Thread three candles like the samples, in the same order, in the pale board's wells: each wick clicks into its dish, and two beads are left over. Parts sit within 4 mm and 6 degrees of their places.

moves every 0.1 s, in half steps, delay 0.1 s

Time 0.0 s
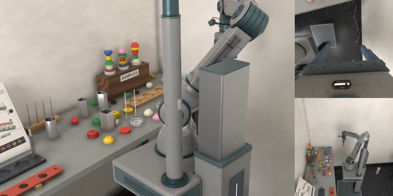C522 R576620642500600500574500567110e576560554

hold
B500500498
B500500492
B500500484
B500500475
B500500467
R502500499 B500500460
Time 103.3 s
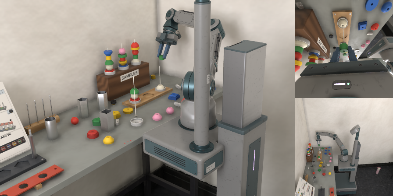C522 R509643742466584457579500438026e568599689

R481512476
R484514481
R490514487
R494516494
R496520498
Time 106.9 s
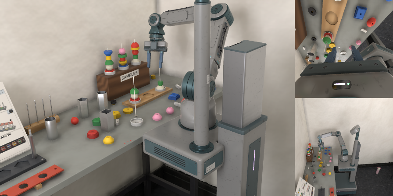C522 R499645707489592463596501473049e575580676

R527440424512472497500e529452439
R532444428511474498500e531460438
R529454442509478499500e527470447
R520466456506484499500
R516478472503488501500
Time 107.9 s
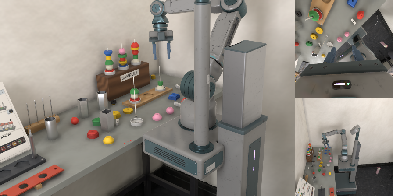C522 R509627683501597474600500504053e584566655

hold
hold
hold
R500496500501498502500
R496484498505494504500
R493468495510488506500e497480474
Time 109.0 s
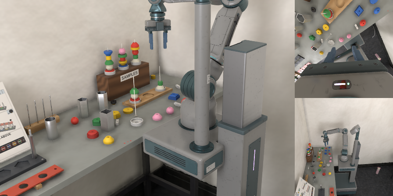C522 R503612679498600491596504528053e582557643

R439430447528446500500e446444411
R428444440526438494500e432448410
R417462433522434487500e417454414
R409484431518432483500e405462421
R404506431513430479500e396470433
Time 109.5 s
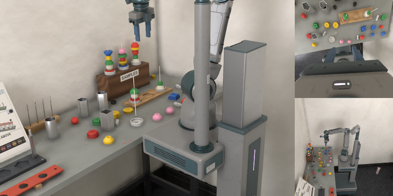C522 R485597664502599514568489573053e567544621

R402528432506428475500e392480445
R406548434500430472500e389488460
R412562440494434474500e391496476
R422570446489438474500
R434576450484442477500
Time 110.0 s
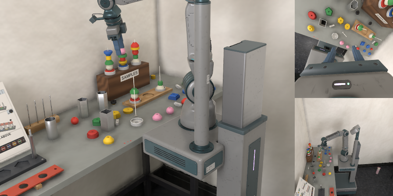C522 R461608647514597520509479597053e539539608

R446574455482450481500e420512505
R457566462481458483500e434512513
R470556471483466487500e446512515
R476544475486474492500e460510511
R485530483490482494500
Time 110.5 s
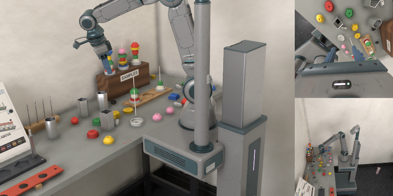C522 R449626637523597512467496594053e518542609

R493514492
R498506497
hold
hold
hold
hold
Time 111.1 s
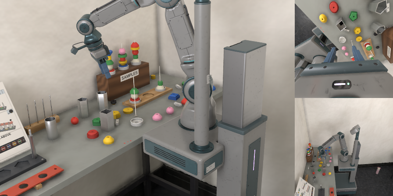C522 R447629635524597510462500593053e514543610

hold
R503498501
hold
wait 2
R489514504499494498500
R475528508501490497500
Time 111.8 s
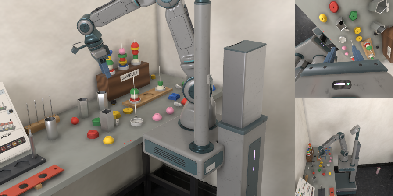C522 R447628635524597510462500593053e515543610

R455548515501484495500
R442560520503480494500
R436570526503478494500
R432572526504476495500
R432572526504476495500
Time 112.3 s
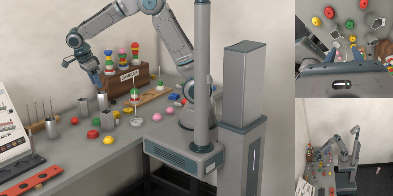C522 R436641639527595515449501586053e499549613

R429572525506476494500
R429574525506476494500
R431574524506474494500
R431572524505474497500
R433568525505476497500
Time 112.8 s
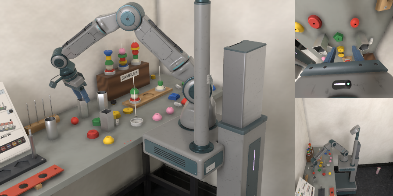C522 R416662646528592526430501572053e478564617

R445554521505482497500
R460540514503486498500
R474526511503490501500
R483518507503494501500
R490510506503496501500
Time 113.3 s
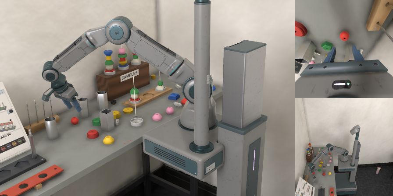C522 R405673650526591532422501562053e466577619

R492508502
R497502502
hold
hold
R500518500
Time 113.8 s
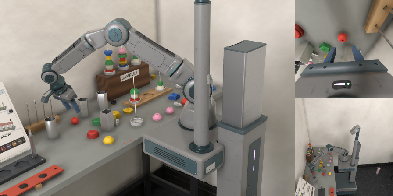C522 R404675651526591533421500561053e465579619

R500536500
R500550500
R500552500
R500544500
R500534500
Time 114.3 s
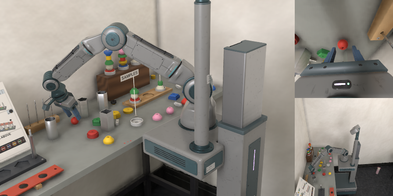C522 R404684651526591533421500561053e462583619

R500518500
R502510499
hold
hold
R500500500500500500460
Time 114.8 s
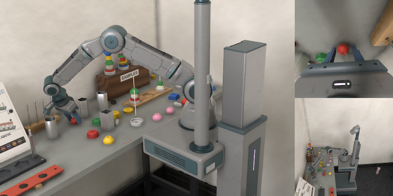C522 R404689651526591533421500561053e460585619

R500500500500500500460
R500500500500500500464
hold
R500496500
R500478500
R500454500
R501424502
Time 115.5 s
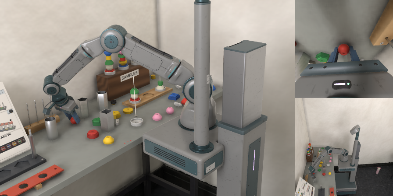C522 R404689651526591533421500561035e461585619

R505404504
R515392514
R527394523
R544406537
R560422548
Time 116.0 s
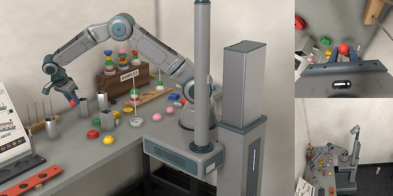C522 R406664654525591533420500561035e470572619

R573442562
R581462568
R586480572
R586488572
R586492572
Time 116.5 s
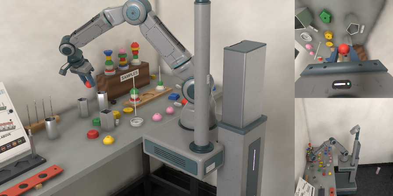C522 R425650669525591534421500561035e486559624

R589492573
R589492573
R589492573
R586494572
R586492572
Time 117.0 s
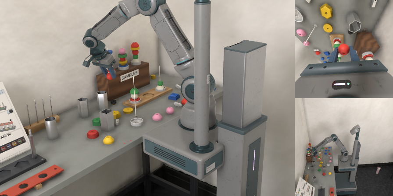C522 R448648688525591534420500561035e499552628

R586492572
R588492571
R589492573
R587492574
R586492572
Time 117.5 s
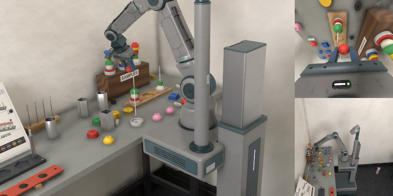C522 R471646707525591534420500561035e509548632

R586492572
R586492572
R582492570
R569494559
R553494543
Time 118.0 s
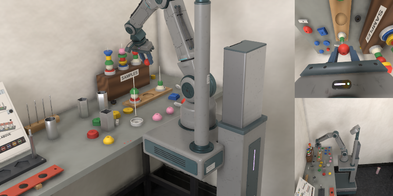C522 R491645724525591534420500561035e516548638

R534496527
R520498518
R512500512
R506500506
R503498501
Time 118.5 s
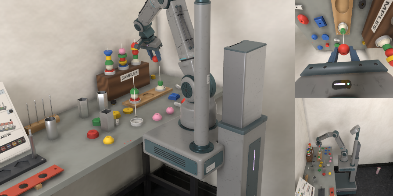C522 R502644733525591534420500561035e518549642

hold
hold
hold
R500500500
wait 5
R498500501
hold
hold
